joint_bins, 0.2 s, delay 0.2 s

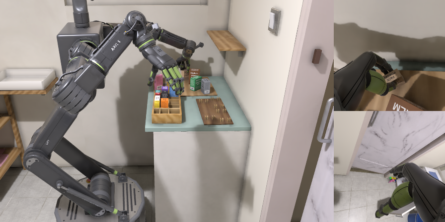R joints 142 96 -101 130 75 -111 61, 318 -443 343, -1 -1 -100, 79 -62 0, 96, tips 15 -12 123, 21 106 124, 4 106 125, -13 107 122, -28 104 102. L joints 88 34 -120 46 74 -83 138, 592 478 74, 19 9 -98, 43 -90 0, 21, tips 16 -29 125, 21 -65 126, 4 -64 126, -10 -40 67, -22 -39 60. Torso joints 407. Base. Camera 187 -1338 708, 13 88 -45, 99 -15 0

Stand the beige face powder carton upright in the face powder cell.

128 128 128 128 128 128 128 255 128 128 128 128 128 128 128 128 128 128 128 128 128 128 128 143 136 116 150 132 128 131 15 128 128 128 128 128 128 128 128 128 128 128 128 128 128 128 128 128 128 128
